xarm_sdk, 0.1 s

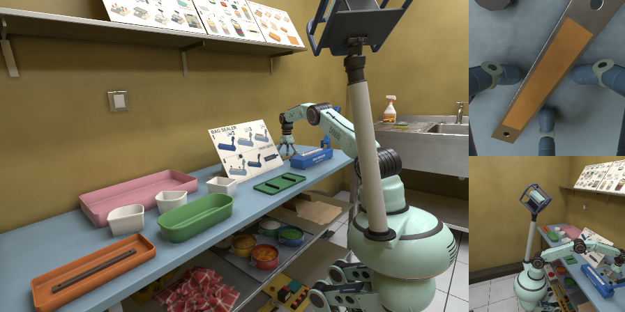R 573 -294 5, 0 1 -100, 100 -1 0, 55, tips 0 -35 137, 31 18 137, -31 18 137. Base. Camera -315 979 435, 71 -65 -25, -69 -73 -7
arm.set_servo_cartesian([573.1, -293.6, 4.9, -179.9, -0.5, 89.6])
arm.set_gripper_position(327)
arm.move_thumb(0.0, -35.2, 136.8)
arm.move_index(30.6, 17.8, 136.8)
arm.move_middle(-30.5, 17.7, 136.7)
base.move(0.0, 0.0, 0.0)

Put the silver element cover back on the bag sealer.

arm.set_servo_cartesian([573.3, -293.8, -1.9, -180.0, -0.5, 89.6])
arm.set_gripper_position(328)
arm.move_thumb(0.0, -35.6, 137.0)
arm.move_index(30.4, 17.9, 136.5)
arm.move_middle(-30.5, 18.2, 136.6)
base.move(0.0, 0.2, 0.0)
